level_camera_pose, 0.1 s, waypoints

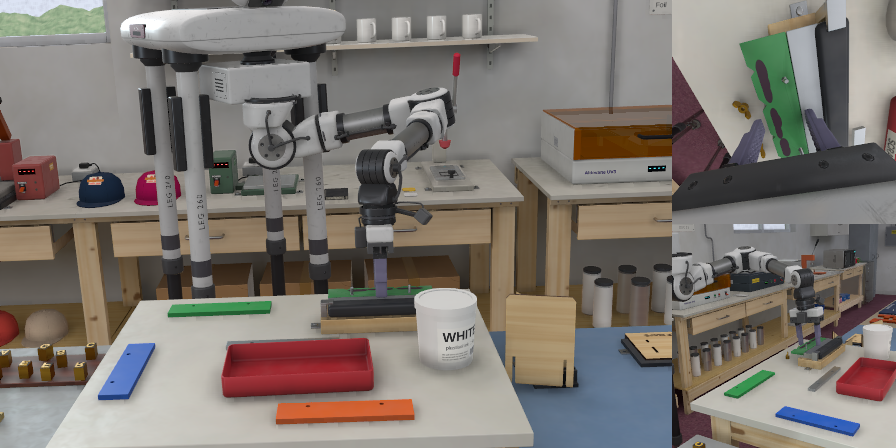R 62 529 1485, 0 99 -11, -1 -11 -99, 57. Camera 1422, -1 26 96, 100 4 0
R516632621500599489499489401057

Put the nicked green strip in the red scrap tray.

R516633620500599489499489401057
